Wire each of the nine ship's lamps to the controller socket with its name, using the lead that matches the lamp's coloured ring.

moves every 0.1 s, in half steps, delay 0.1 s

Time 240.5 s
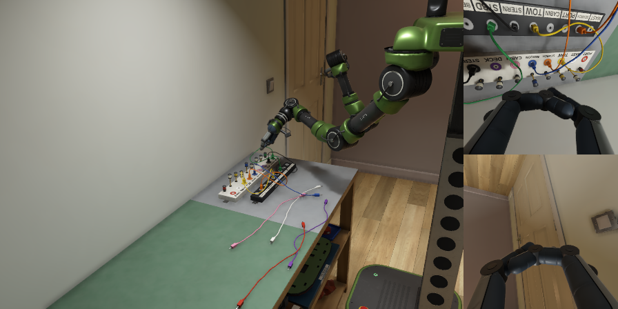C523 R631603755484554583401491487000t500483645i512479597m488520647e655644673 L527664656449586495452467418000t500518645i512521597m488480647e604634597

R500432496e493438505 L502434496e496440503
R500432496e493438505 L502434496e496440503
R502438496e496442503 L499440497e496442503
R501448498e501448498 L499448497e497444501
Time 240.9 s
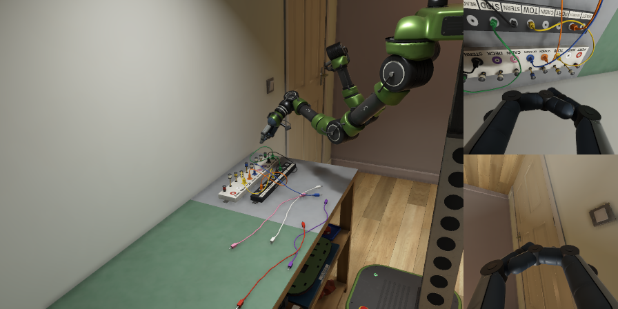C523 R631593755484554583401491487000t500483645i512479597m488520647e654634674 L527654656449586495452467418000t500518645i512521597m488480647e604625598

R501462498e505456494 L499462497e497448501
Re505472494
hold
hold
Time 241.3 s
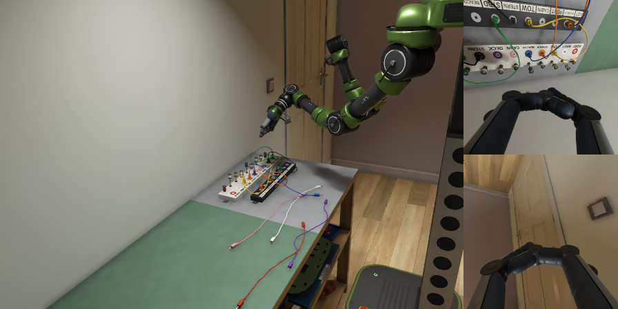C523 R631588755484554583401491487000t500483645i512479597m488520647e655629673 L527648656449586495453467418000t500518645i512521597m488480647e604619597

hold
hold
B500504500
L502496496 B500511500
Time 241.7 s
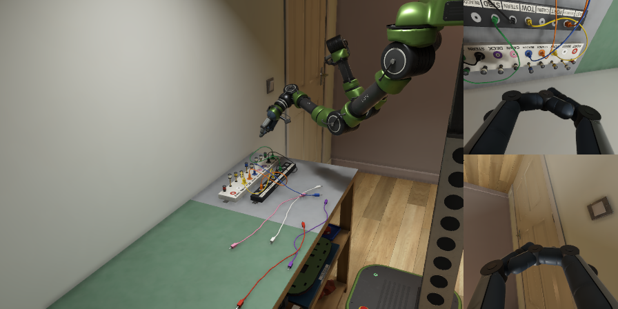C523 R631588755484554583401491487000t500483645i512479597m488520647e655629673 L527648656449586495453467418000t500518645i512521597m488480647e604619597

B500521500
B500531500
B500541500
B500548500
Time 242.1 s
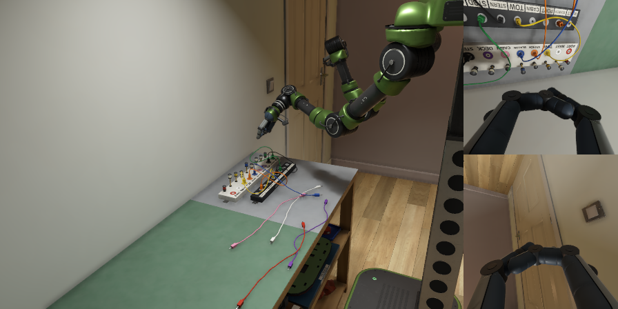C523 R625588744484554583401490487000t500483645i512479597m488520647e648629662 L520648645449586495453467418000t500518645i512521597m488480647e598619586

B500554500
B500560500
B500564500
B500567500
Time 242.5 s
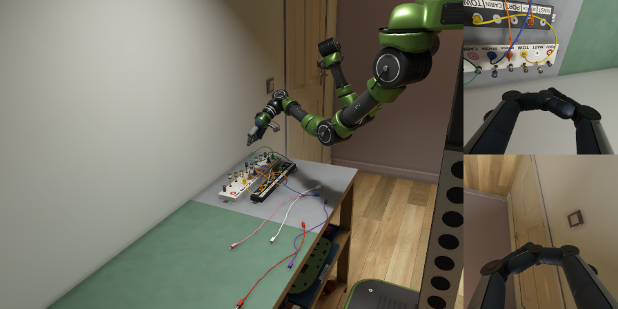C523 R612588723484554583401490487000t500483645i512479597m488520647e635629640 L507648624449586495452467418000t500518645i512521597m488480647e585619565

B500569500
B500570500
B500568500
B500565500
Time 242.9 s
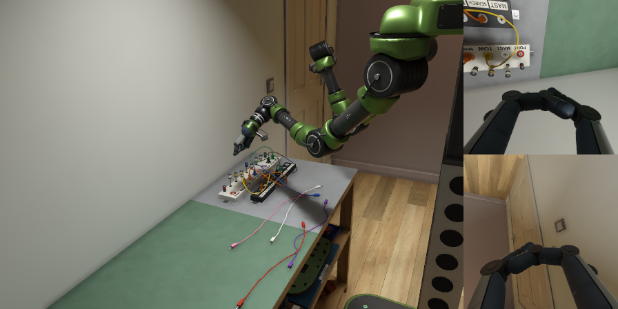C523 R596587696484553583401491487000t500483645i512479597m488520647e620629615 L491648597449586496452467418000t500518645i512521597m488480647e569619539

B500561500
B500557500
B500550500
B500543500
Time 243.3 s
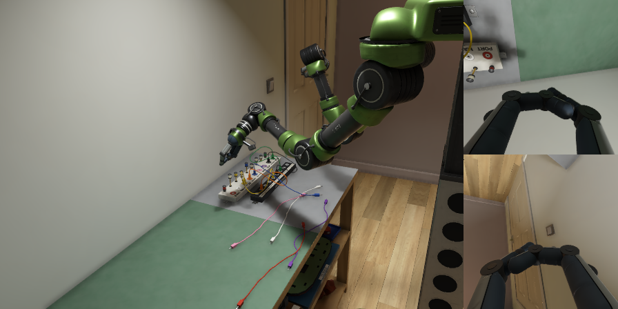C523 R583587675484553583401491487000t500483645i512479597m488520647e607629593 L479648576449586496452468418000t500518645i512521597m488480647e557619518

B500534500
B500525500
B500516500
hold
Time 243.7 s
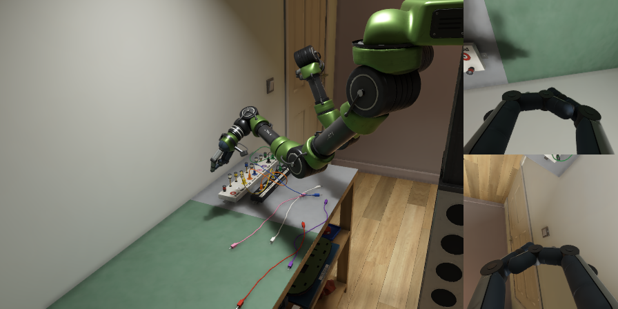C523 R577587665484553583401491487000t500483645i512479597m488520647e601629583 L472648566449586496452468418000t500518645i512521597m488480647e551619508

hold
hold
R502518492491492491500 L499498462501492503500 B500501500
R496534476483484480500 L492498418504484504500
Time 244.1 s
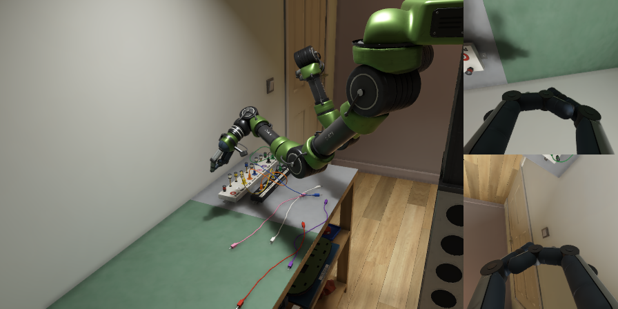C523 R578588666484555582401491486000t500483645i512479597m488520647e601629583 L473648566448586495453467418000t500518645i512521597m488480647e551620507

R491552460477476470500 L487500377506478505500
R489562454476474468500 L486500363506476505500
R492570458473474469500 L487498360505474507500
R495574462473474469500 L489498360504474506500
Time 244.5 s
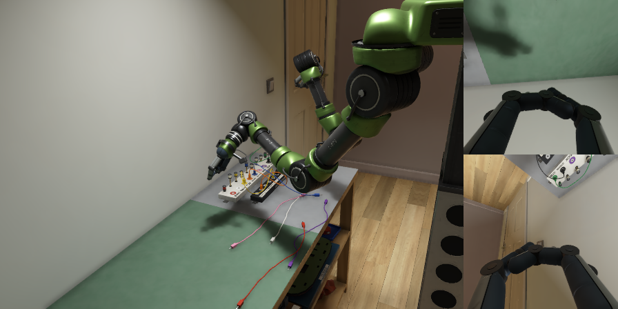C523 R576598659484568572404505473000t500483645i512479597m488520647e603632579 L470648545447584492465469412000t500518645i512521597m488480647e552629495

R495574462471474468500 L489498360504474506500
R492574458471474468500 L488500358504474506500
R490572457471474468500 L487500357504474509500
R491572455473474469500 L487500357504474509500
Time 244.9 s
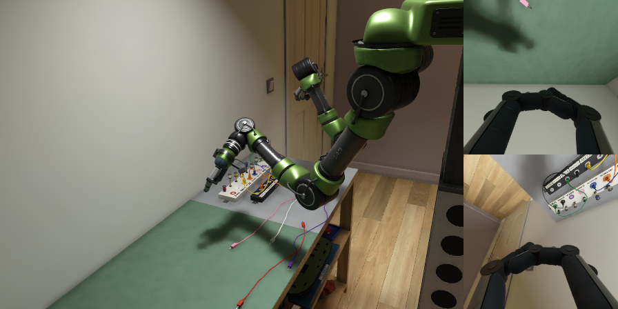C523 R574611652488581557411517458000t500483645i512479597m488520647e606635574 L468648522445583486479471407000t500518645i512521597m488480647e554635483

R490572457473474469500 L487500357505474507500
R492574458473474469500 L488500358504474506500
R491574460474474467500 L488500358504474506500
R491574460474474467500 L487500360504474506500
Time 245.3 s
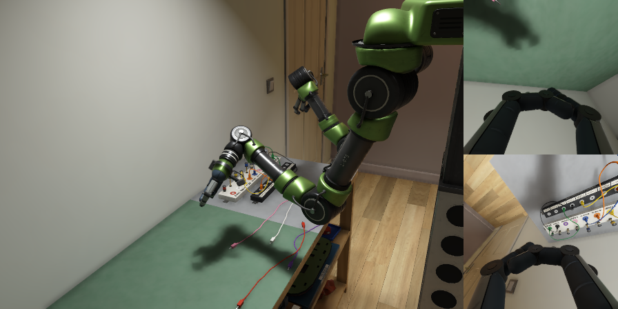C523 R573624645496590543422524442000t500483645i512479597m488520647e609637570 L466648499445581481494473404000t500518645i512521597m488480647e557640472

R489574459473474469500 L487498360505474507500
R490574457471474468500 L487498360505474507500
R490576457471474468500 L488498358505474507500
R491576460473474469500 L487500360504474509500
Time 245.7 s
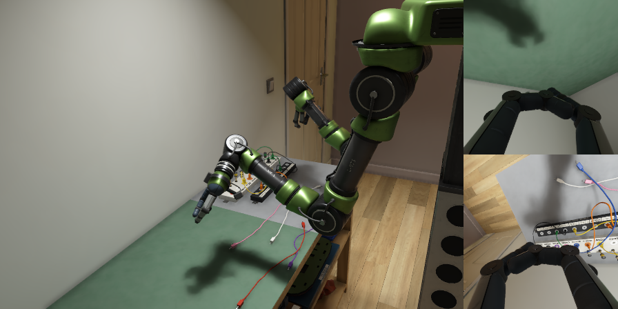C523 R571636639508595529437527427000t500483645i512479597m488520647e610639566 L463648476445580475509476403000t500518645i512521597m488480647e560642464

R491576460473474469500 L487500360503474508500
R491576460473474469500 L489500360504474506500
R489576459473474469500 L488498367504474506500
R489576459473474469500 L489498383505474507500
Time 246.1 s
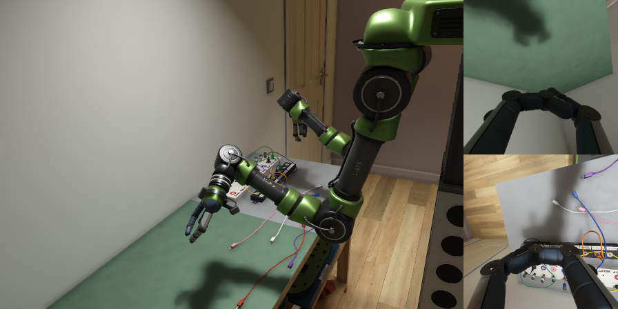C523 R570651631525596515456525414000t500483645i512479597m488520647e612640563 L461648450446578469526480405000t500518645i512521597m488480647e561643458

R489576459473474469500 L494498419
R490576457473474469500
R490576457473474469500 L501498485499496502500
R490574453470474470500
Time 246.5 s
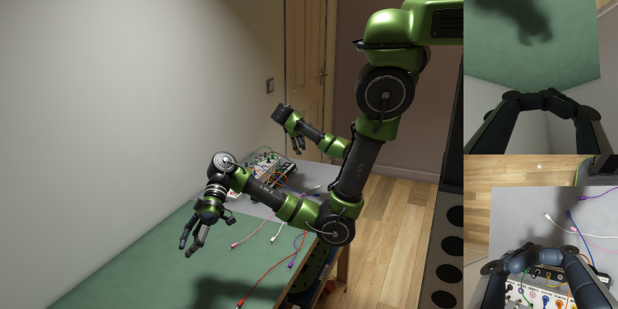C523 R568662625539592506471518406000t500483645i512479597m488520647e611640561 L460648442447578467532482407000t500518645i512521597m488480647e560643456

R489572450470474470500
R488570447472474470500
R488570447473474469500
R488570447473474469500
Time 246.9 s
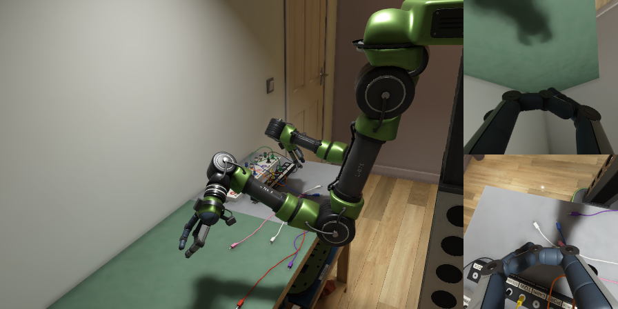C523 R566675615556583498490505401000t500483645i512479597m488520647e610640559 L460648442447577466532481407000t500518645i512521597m488480647e560643456

R488568447473474469500
R491568451473474469500
R496564460472474470500
R503560472472474470500
